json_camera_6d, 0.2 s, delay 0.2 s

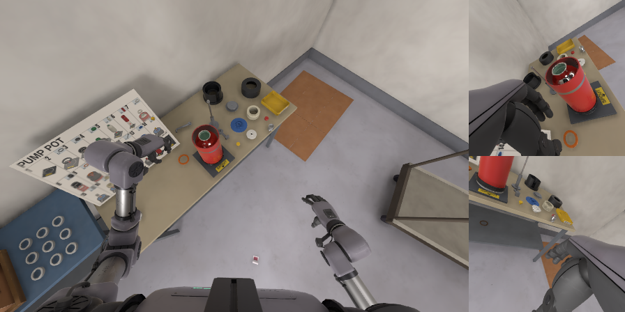R 341 253 708, 0 35 94, -13 -93 34, 96, tips 15 -12 123, 26 105 124, 5 106 125, -16 106 122, -40 102 103. L -288 -4 632, -4 38 92, -44 82 -36, 37, tips 15 -20 125, 22 -70 126, 5 -73 125, -11 -40 66, -27 -37 59. Base. Camera 924, 0 -35 -94
{"right": {"position": [0.341, 0.253, 0.708], "rotation": [-0.991, 0.122, -0.049, -0.132, -0.930, 0.342], "gripper": 0.096, "thumb": [0.015, -0.012, 0.123], "index": [0.026, 0.105, 0.124], "middle": [0.005, 0.106, 0.125], "ring": [-0.016, 0.106, 0.122], "little": [-0.040, 0.102, 0.103]}, "left": {"position": [-0.288, -0.004, 0.632], "rotation": [0.897, 0.423, -0.133, -0.441, 0.822, -0.361], "gripper": 0.037, "thumb": [0.015, -0.020, 0.125], "index": [0.022, -0.070, 0.126], "middle": [0.005, -0.073, 0.125], "ring": [-0.011, -0.040, 0.066], "little": [-0.027, -0.037, 0.059]}, "base": [0.000, 0.000, 0.000]}

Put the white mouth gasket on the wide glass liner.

{"right": {"position": [0.342, 0.252, 0.708], "rotation": [-0.991, 0.123, -0.046, -0.131, -0.931, 0.341], "gripper": 0.096, "thumb": [0.015, -0.012, 0.123], "index": [0.026, 0.105, 0.124], "middle": [0.005, 0.106, 0.125], "ring": [-0.016, 0.106, 0.122], "little": [-0.040, 0.102, 0.103]}, "left": {"position": [-0.354, 0.065, 0.669], "rotation": [0.987, 0.155, -0.038, -0.158, 0.913, -0.377], "gripper": 0.024, "thumb": [0.015, -0.027, 0.125], "index": [0.022, -0.065, 0.126], "middle": [0.005, -0.065, 0.125], "ring": [-0.011, -0.040, 0.067], "little": [-0.027, -0.037, 0.059]}, "base": [0.000, 0.000, 0.000]}
